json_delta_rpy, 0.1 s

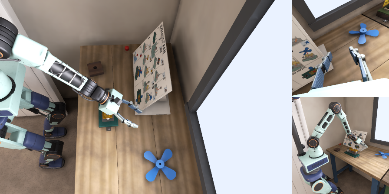R 639 -160 122, 71 -26 -65, -34 -94 0, 66. Base. Camera 568 -545 1058, 12 46 -88, 99 -11 8

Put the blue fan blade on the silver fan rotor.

{"arm": {"position": {"x": 9.9, "y": -22.4, "z": -2.9}}}
